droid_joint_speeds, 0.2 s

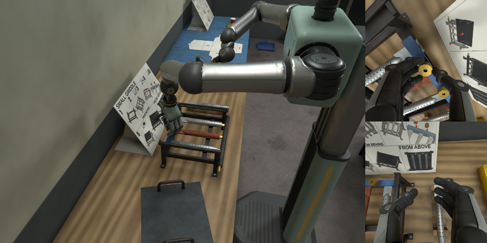R joints 72 65 -93 131 -52 -51 -135, 514 -251 194, 63 2 -77, 4 -100 1, 34, tips 0 -27 145, 23 25 147, 0 25 147, -23 25 147. L joints 87 10 -111 74 -69 3 -61, 568 44 112, 0 0 -100, 80 -60 0, 25, tips 0 20 145, 23 -13 145, 0 -22 147, -23 -13 145. Torso joints 818. Base. Camera 286 985 933, 18 -76 -62, -97 -23 -1

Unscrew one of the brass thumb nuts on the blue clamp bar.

[0.00, 0.01, 0.00, 0.00, 0.01, 0.00, -0.01, 0.73, 0.000, 0.000, 0.000, 0.000, 0.000, 0.000, 0.000, 0.000, 0.000, 0.000, 0.000, 0.000, -0.23, 0.05, 0.40, -0.09, -0.27, -0.28, 1.88, 0.93, 0.000, -0.012, -0.002, 0.000, 0.000, 0.000, 0.000, 0.011, -0.006, 0.000, 0.000, 0.000, 0.000, 0.000, 0.000, 0.00]
